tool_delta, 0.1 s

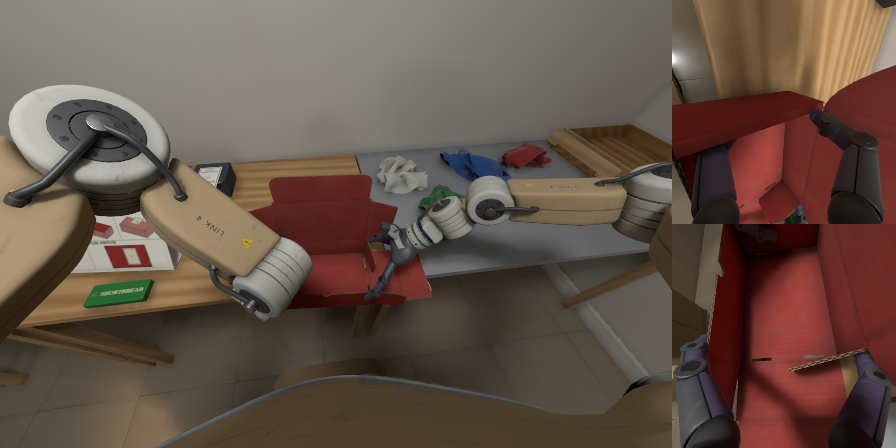R 73 516 278, -68 73 -8, 2 13 99, 126, tips 0 -86 138, 0 83 140. L -133 502 280, -11 78 62, -14 -63 76, 60, tips 0 39 146, 0 -38 146. Base. Head -7 51. Camera 1371, 0 78 63, 100 0 0

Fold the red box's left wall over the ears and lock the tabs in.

R497500500500500500500t500516507i500470509 L502502498501501499501t500499501i500501500 B500500500
